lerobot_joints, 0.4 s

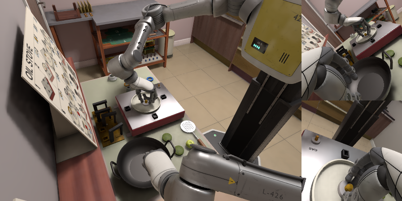R joints 56 52 -65 95 110 -89 -103, 533 -231 86, 1 1 -100, -89 45 0, 21, tips 15 32 134, 26 69 135, 7 69 135, -11 43 71. L joints 55 48 -51 86 110 -62 -57, 666 141 158, 0 -20 -98, 1 98 -20, 26, tips 15 -30 134, 25 -71 135, 7 -72 135, -11 -43 71. Torso joints 793. Base. Camera 799 350 699, -32 -64 -69, -90 44 1
{"right_j1.pos": 56.4, "right_j2.pos": 52.0, "right_j3.pos": -65.0, "right_j4.pos": 95.4, "right_j5.pos": 109.7, "right_j6.pos": -89.3, "right_j7.pos": -103.5, "right_grip.pos": 20, "right_thumb_x.pos": 15.5, "right_thumb_y.pos": 31.9, "right_thumb_z.pos": 134.3, "right_index_x.pos": 25.7, "right_index_y.pos": 69.0, "right_index_z.pos": 135.3, "right_middle_x.pos": 7.1, "right_middle_y.pos": 69.3, "right_middle_z.pos": 135.5, "right_ring_x.pos": -10.7, "right_ring_y.pos": 43.4, "right_ring_z.pos": 71.2, "left_j1.pos": 55.2, "left_j2.pos": 47.9, "left_j3.pos": -51.1, "left_j4.pos": 86.0, "left_j5.pos": 110.0, "left_j6.pos": -61.9, "left_j7.pos": -56.5, "left_grip.pos": 25, "left_thumb_x.pos": 15.1, "left_thumb_y.pos": -29.6, "left_thumb_z.pos": 134.0, "left_index_x.pos": 25.4, "left_index_y.pos": -71.1, "left_index_z.pos": 135.3, "left_middle_x.pos": 6.6, "left_middle_y.pos": -71.6, "left_middle_z.pos": 135.0, "left_ring_x.pos": -11.1, "left_ring_y.pos": -43.3, "left_ring_z.pos": 70.8, "t1.pos": 793.1, "forward.pos": 0.0, "left.pos": 0.0, "turn_left.pos": 0.0}

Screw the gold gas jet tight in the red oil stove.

{"right_j1.pos": 60.5, "right_j2.pos": 46.5, "right_j3.pos": -69.9, "right_j4.pos": 94.6, "right_j5.pos": 104.1, "right_j6.pos": -102.5, "right_j7.pos": -123.9, "right_grip.pos": 20, "right_thumb_x.pos": 15.7, "right_thumb_y.pos": 32.0, "right_thumb_z.pos": 134.3, "right_index_x.pos": 25.7, "right_index_y.pos": 68.7, "right_index_z.pos": 135.0, "right_middle_x.pos": 7.2, "right_middle_y.pos": 69.7, "right_middle_z.pos": 135.6, "right_ring_x.pos": -10.6, "right_ring_y.pos": 43.9, "right_ring_z.pos": 71.0, "left_j1.pos": 55.3, "left_j2.pos": 47.9, "left_j3.pos": -51.0, "left_j4.pos": 86.1, "left_j5.pos": 110.0, "left_j6.pos": -61.9, "left_j7.pos": -56.4, "left_grip.pos": 25, "left_thumb_x.pos": 15.3, "left_thumb_y.pos": -29.3, "left_thumb_z.pos": 133.5, "left_index_x.pos": 25.4, "left_index_y.pos": -71.4, "left_index_z.pos": 135.4, "left_middle_x.pos": 6.6, "left_middle_y.pos": -71.8, "left_middle_z.pos": 135.1, "left_ring_x.pos": -11.1, "left_ring_y.pos": -43.3, "left_ring_z.pos": 70.9, "t1.pos": 792.6, "forward.pos": 0.0, "left.pos": -0.2, "turn_left.pos": 0.0}
